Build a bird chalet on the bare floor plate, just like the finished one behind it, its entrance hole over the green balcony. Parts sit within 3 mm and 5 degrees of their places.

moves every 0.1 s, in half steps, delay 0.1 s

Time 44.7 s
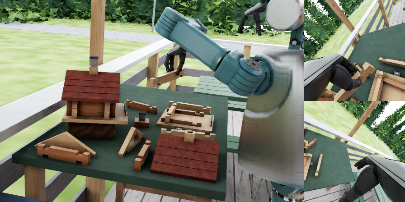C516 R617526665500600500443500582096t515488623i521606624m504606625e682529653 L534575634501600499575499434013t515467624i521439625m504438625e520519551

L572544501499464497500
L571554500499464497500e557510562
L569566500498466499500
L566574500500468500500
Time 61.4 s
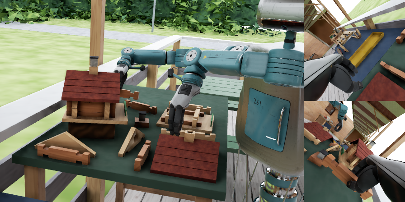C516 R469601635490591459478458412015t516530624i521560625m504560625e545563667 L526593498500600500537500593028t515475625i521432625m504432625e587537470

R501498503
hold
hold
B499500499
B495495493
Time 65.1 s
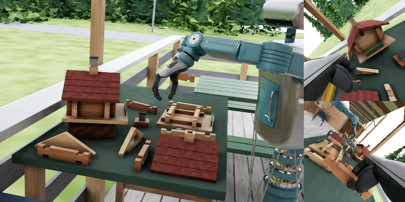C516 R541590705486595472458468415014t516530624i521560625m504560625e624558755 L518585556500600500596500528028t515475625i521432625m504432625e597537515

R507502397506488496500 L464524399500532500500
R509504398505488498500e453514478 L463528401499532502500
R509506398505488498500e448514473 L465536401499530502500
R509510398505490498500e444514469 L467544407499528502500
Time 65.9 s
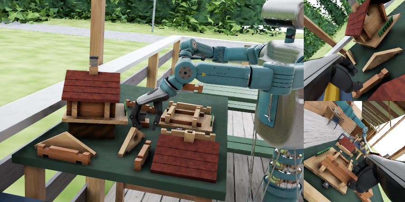C516 R545594660494598479473479406014t516530624i521560625m504560625e602566742 L503601515500600501599500486028t515475625i521432625m504432625e598552512

R507530430503492499500 L495554482
R504536453 L499536493497502501500
R503540475500498500500 L499520497
R502530492 L500510500
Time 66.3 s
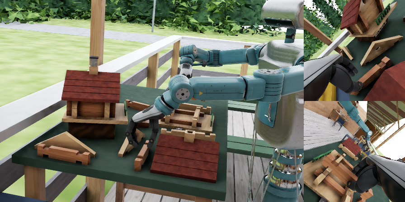C516 R546601645496598482478481404014t516530624i521560625m504560625e593570734 L502612510500600500598500481028t515475625i521432625m504432625e594558517

R501520498
L500500500
hold
hold
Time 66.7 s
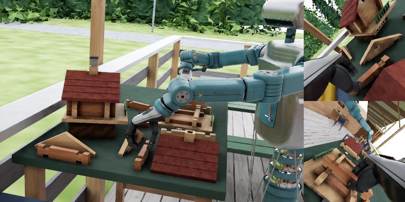C516 R547606644496598482479481404014t516530624i521560625m504560625e593573733 L502614510500600500598500480028t515475625i521432625m504432625e594559517

R500502500
R499508502496500498500
R499510502495498497500
R499510502494498499500
R499510502494500499500
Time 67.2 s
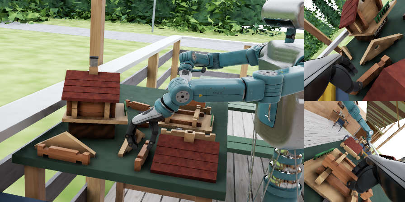C516 R547607644497598480479480404014t516530624i521560625m504560625e594574733 L501614510500600500598500480028t515475625i521432625m504432625e594559517

R499510502495500497500
R499510502
R500510500498500499500
R500510500
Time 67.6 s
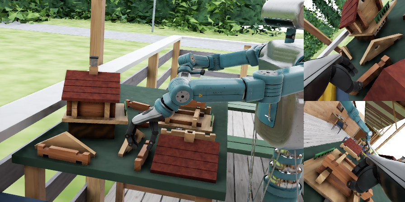C516 R546609644498597476479476405014t516530624i521560625m504560625e595575733 L501614511500600500598500480028t515475625i521432625m504432625e594559517

R500510500
R500512500e501498503
R500512500
R500510500
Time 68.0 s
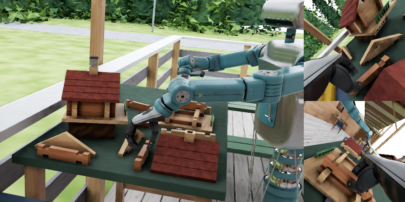C516 R547612644498597476479476405014t516530624i521560625m504560625e595576734 L501614511500600500598500480028t515475625i521432625m504432625e594559517

R500510500
R500510500
R500510500
R500508500
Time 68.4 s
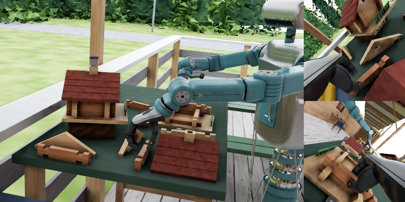C516 R546614644498597476479476405014t516530624i521560625m504560625e596577733 L501614510500600500598500480028t515475625i521432625m504432625e594559517

hold
hold
L500512500
L500524500
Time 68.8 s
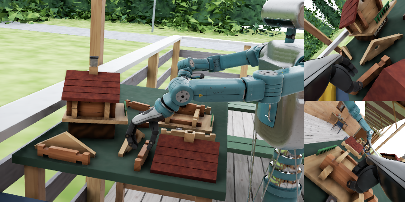C516 R546615644498597476479476405014t516531624i521560625m504560625e596577733 L502614510500600500598500480028t515475625i521432625m504432625e594559517

L500532500
L500534500
L498526499
L498516499
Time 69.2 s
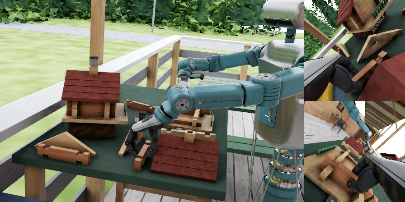C516 R546615644498597476479476405014t516531624i521560625m504560625e596577733 L502621510500600500598500480028t515475625i521432625m504432625e594562518

L500506500
L500502500
hold
Lt500496500i500503500m500503500
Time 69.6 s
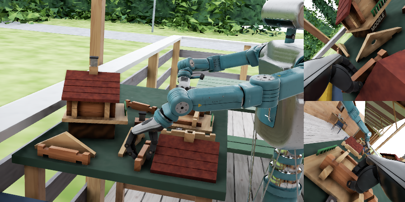C516 R546615644498597476479476405014t516531624i521560625m504560625e596577733 L502622510500600500598500480028t515475625i521432625m504432625e594563519

Lt500494500i500505500m500505500
Lt500494500i500505500m500505500
Lt500495500i500506500m500505500
Lt500495500i500506500m500505500
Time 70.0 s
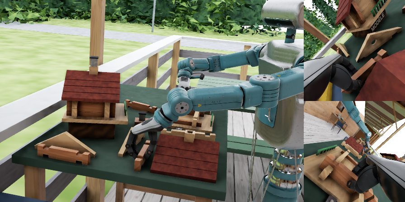C516 R546615644498597476479476405014t516531624i521560625m504560625e596577733 L502622510500600500598500480018t515469625i521436626m504437626e593563519

Lt500499500i500504500m500506500
Lt500496499i500502499m500501499
Lt501490497i500504498m500501498
Lt501485495i500507497m500502498
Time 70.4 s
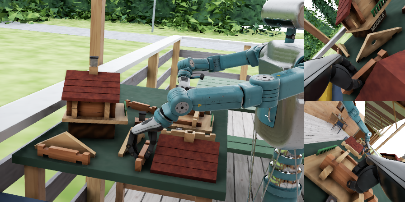C516 R546615644498597476479476405014t516531624i521560625m504560625e596577733 L502622510500600500598500480015t515469625i521439626m504439626e593563519

Lt501487496
Li500509497m500505498
hold
hold
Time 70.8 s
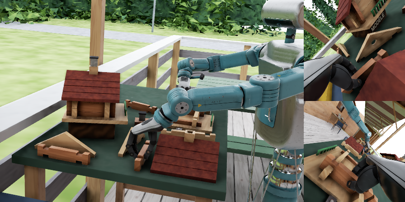C516 R546615644498597476479476405014t516531624i521560625m504560625e596577733 L502622510500600500598500480013t515467624i521439625m504438625e594563519

Rt501505499i500497499m500498499 L500484500
R500502500t500499500i500499500m500499500 L499464502
R500500500i500501500m500501500 L500440504502502501500
R500496500t500499500i500502500m500502500 L504424511502506501500e509456480
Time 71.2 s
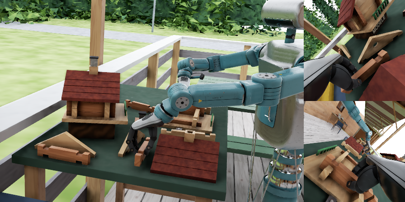C516 R546614644498597476479476405016t516530624i521560625m504561625e596577733 L502617511500600499598500480013t515467624i521439625m504438625e594562518

R500484500t500498500i500502500m500503500 L508410521500510500500
R503468504t500497500i500503500m500503500 L514406536501516498500
R509454518504500500500t500491500i500510500m500510500 L518410551501524498500
R518452537512504499500i500510500m500510500 L523422564500530500500
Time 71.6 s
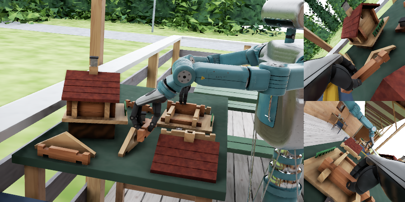C516 R547610645498597476479476405022t515527624i521563625m504564625e596575734 L504597516500600500596500471013t515467624i521439625m504438625e597552513

R531468561519506498500t500495500i500508500 L526438572500534500500
R538492578523508498500 L526452576501536498500
R538510578523508498500 L527466579501536498500
R533524566520506496500 L527478579500536500500e496488503
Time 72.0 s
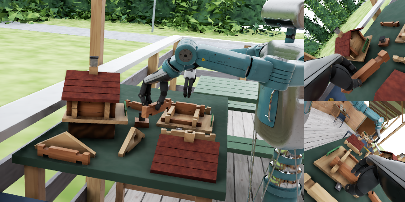C516 R554605659498600490474490404038t515520624i521573625m504573625e601568742 L509585532500600500585500447013t515467624i521439625m504438625e598547512

R522534546515504496500 L527486577500536500500e493490506
R512536526510502498500 L526492576501536498500e490496513
R504530511 L525496578501538498500
R501522503 L527502577501538498500
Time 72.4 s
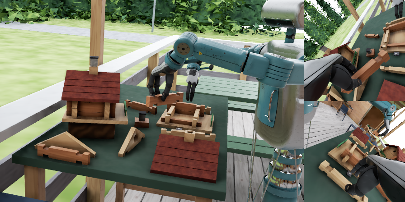C516 R558612668500600500472500404038t515520624i521573625m504573625e608566747 L515582549500600499567499426013t515467624i521439625m504438625e597545513

L527506577501536498500
L526510576500536500500
L525512578500536500500
L527516577501536498500e477506529
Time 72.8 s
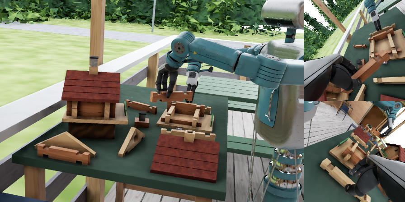C516 R558614668500600500472500404038t515520624i521573625m504573625e609567747 L521583566500600499544499410013t515467624i521439625m504438625e594547517

R500500500 L527518577501536498500e479506530
L526522576500536500500e477510535
L527526579500536500500e477514540
L527528579500536500500e477514544
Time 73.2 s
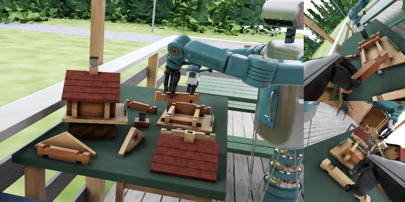C516 R558614668500600500472500404038t515520624i521573625m504573625e608567747 L526588583500600499518499402013t515467624i521439625m504438625e589549524

L527532577500536500500
L527536575501536498500
L523540568501532498500
L520542560500528500500
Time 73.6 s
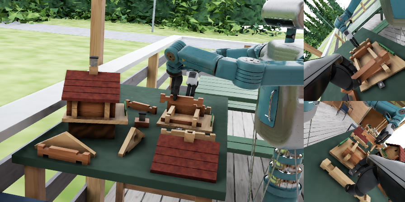C516 R558614668500600500472500404038t515520624i521573625m504573625e609567747 L532595600501600499491499400013t515467624i521439625m504438625e584553534

L515542543500520500500
L509540524500512500500
L504532511
L501520503
